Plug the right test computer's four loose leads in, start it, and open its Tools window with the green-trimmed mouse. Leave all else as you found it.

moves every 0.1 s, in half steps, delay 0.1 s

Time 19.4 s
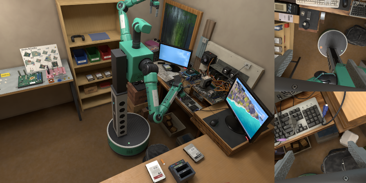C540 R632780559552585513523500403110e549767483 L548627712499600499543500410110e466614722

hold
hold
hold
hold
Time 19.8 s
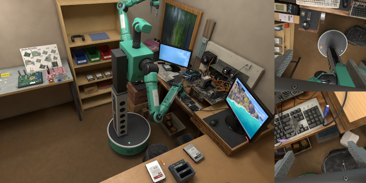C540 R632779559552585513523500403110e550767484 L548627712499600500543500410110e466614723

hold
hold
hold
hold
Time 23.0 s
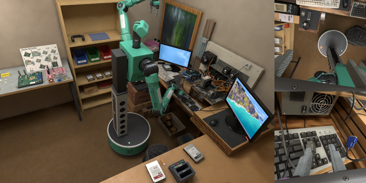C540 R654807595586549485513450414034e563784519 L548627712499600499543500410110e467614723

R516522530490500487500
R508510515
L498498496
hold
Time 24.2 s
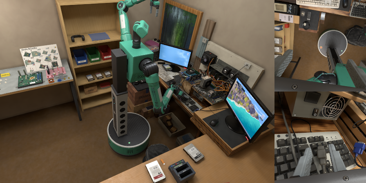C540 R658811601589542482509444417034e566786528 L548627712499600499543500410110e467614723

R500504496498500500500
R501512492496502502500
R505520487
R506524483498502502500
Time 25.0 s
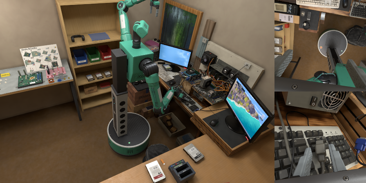C540 R660818597588543480509443419034e565786527 L548627712499600499543500410110e467614723

hold
hold
R500498498500500500466
hold
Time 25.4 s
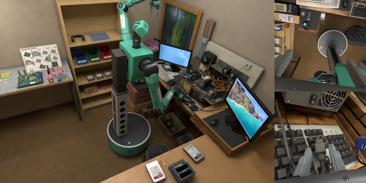C540 R660819596588543480509443419030e565786527 L548627712499600499543500410110e467614723

hold
hold
hold
hold
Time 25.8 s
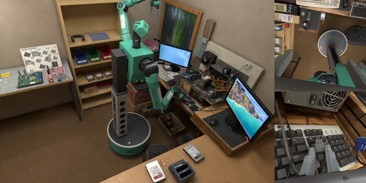C540 R660819596588543480509443419019e565786527 L548627712499600499543500410110e467614723

R498484498498500500500
R498470498494500499500
R500458500490498497500e516494498
R502454502485496496500e520492500
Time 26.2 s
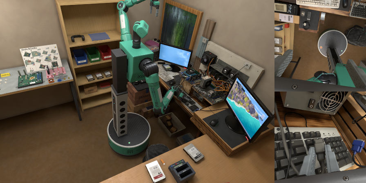C540 R660815596588542479509440420019e565786526 L548627712499600499543500410110e467614723

R507454505477496495500e525492507
R507458509469494492500
R510464513465494492500
R512470517463494492500
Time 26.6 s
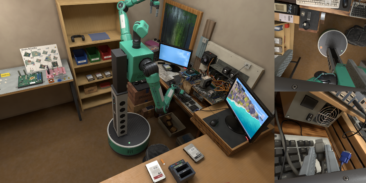C540 R661806598591534475509426433019e570784527 L548627712499600499543500410110e467614723

R512474519465494492500
R510478517465492492500
R510482517465492492500
R510486517465494492500
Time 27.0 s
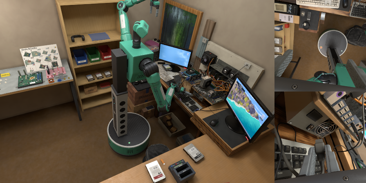C540 R664801602594521472507411456019e575783531 L548627713499600499543500410110e467614723

R512488519465494492500
R514488520465492492500
R518490520465492492500e532488514
R520492516467494492500
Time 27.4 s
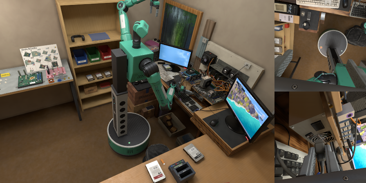C540 R667799606596508473503402481019e580782534 L548627713499600499543500410110e467614723

R522494514473496495500
R519496510481496496500
R513496505490498497500
hold
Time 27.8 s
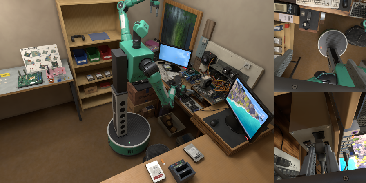C540 R671798609597500475500400499019e585779537 L548627713499600499543500410110e467614723

hold
R498498500
hold
hold
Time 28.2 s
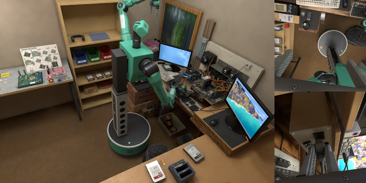C540 R671798610597500475500400500019e586779537 L548627712499600499543500410110e467614723

hold
R504498500502498500500
R506496499
R510496503
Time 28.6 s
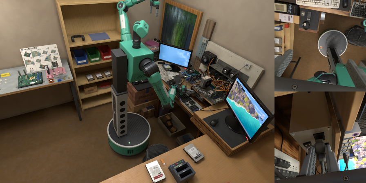C540 R672798610597500476500400500019e586779537 L548627713499600499543500410110e467614723

R515498506
R517498506
R517500506
R517500506
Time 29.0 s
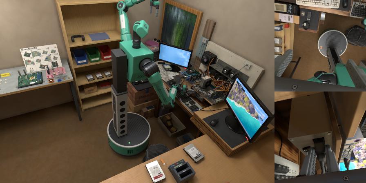C540 R675797611597500476500400500019e587779539 L548627713499600499543500410110e467614723

R517498506
R525498509
R532498512
R536498514
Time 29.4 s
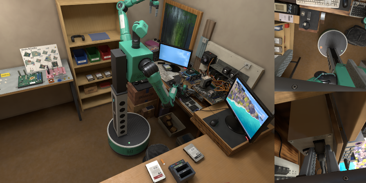C540 R676797612596500474500400500020e587779542 L547627712500600500543500410110e467614723

R538500514
hold
R538500514
hold
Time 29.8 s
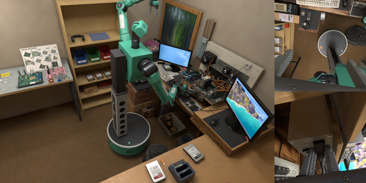C540 R676797612596500473500400500019e588779543 L546626711500600500543500410110e467614723

hold
R536500514
R532500512
R525500509
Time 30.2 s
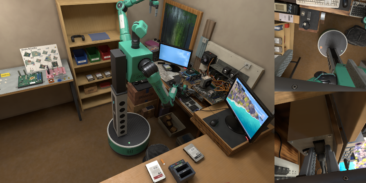C540 R676797612596500473500400500019e588779543 L547626712500600500543500410110e467614723

R517500506
R510500503
R504500502
R500500500
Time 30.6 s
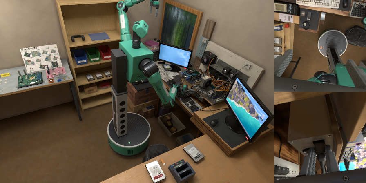C540 R676797612596500473500400500019e587779542 L548627713499600499543500410110e467614723

R498500498
R496500498
hold
hold
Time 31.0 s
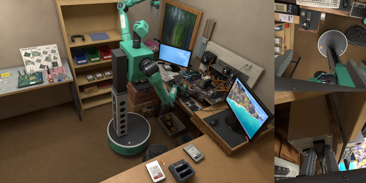C540 R676797612597500474500400500019e587779541 L549627713499600499543500410110e467614723

R496500498500496500511
hold
hold
hold
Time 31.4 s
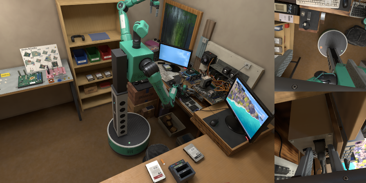C540 R675797611597500475500400500030e587779540 L548627712499600499543500410110e466614723

R492498497
R479498496
R463498494502498502503e490502485
R452494489508500503500e485504478
